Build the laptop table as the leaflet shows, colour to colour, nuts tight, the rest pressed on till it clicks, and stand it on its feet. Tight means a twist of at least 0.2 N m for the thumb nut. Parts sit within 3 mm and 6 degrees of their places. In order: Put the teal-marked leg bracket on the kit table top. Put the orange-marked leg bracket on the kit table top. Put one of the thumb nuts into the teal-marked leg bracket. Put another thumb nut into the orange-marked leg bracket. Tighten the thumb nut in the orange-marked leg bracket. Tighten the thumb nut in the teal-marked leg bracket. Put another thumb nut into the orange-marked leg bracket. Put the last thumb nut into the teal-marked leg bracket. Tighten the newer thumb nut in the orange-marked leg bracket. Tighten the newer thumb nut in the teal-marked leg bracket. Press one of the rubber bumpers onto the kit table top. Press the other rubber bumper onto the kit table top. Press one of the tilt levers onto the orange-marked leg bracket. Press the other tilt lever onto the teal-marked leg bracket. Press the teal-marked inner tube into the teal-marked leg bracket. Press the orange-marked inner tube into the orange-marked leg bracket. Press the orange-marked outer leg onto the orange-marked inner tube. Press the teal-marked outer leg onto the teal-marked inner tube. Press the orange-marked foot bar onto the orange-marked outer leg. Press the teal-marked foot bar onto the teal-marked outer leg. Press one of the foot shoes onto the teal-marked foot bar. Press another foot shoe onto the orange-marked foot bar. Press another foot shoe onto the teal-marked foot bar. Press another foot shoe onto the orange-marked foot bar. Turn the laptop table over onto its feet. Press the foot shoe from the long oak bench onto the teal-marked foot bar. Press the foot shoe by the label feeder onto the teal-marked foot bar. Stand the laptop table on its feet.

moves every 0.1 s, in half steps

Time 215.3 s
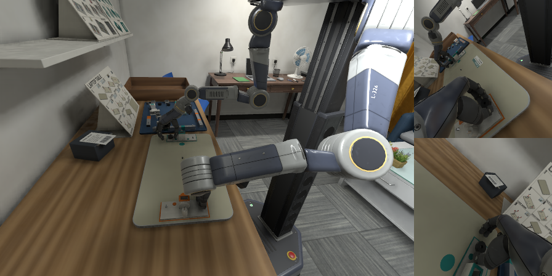C530 R460617445500600500402500478042t515518624i524575626m507575626r490540566l478539559e563568459 L502618348499600500500500400014t524467624i523436626m505441625r490459558l479459552e574551322

hold
Lt488478491r500499499
hold
Lt487478491r500498499
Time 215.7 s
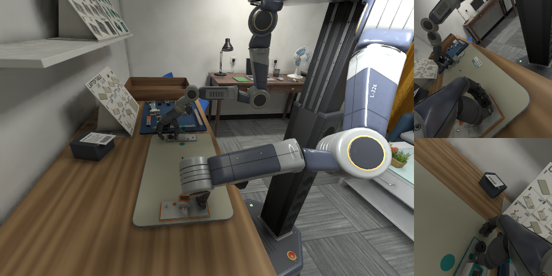C530 R460617445500600500402500478042t515518624i524575626m507575626r490540566l478539559e563568459 L502618348500600501500501400014t523467624i524436626m505441625r490458556l478458551e572550322

Lt486478491
Lt495489497i499509498m501504498r500499500
Lt501500500i499500500m500501500r500501500
Lt501501500i500499500m500499500
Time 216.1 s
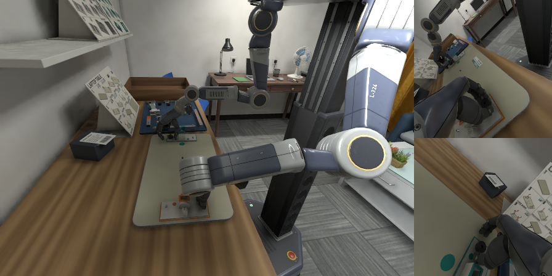C530 R460617445500600500402500478042t515518624i524575626m507575626r490540566l478539559e563568459 L502618348500600501500501400016t524468624i524435626m505440625r490458556l478458551e572550322

Lt500503500i500498500m500498500r500501500
Lt499504500i500497500m500496500
Lt497508500i500494499m500491499r500501502l500501501
Lt494511500i500491499m501486499r500499504l501503503
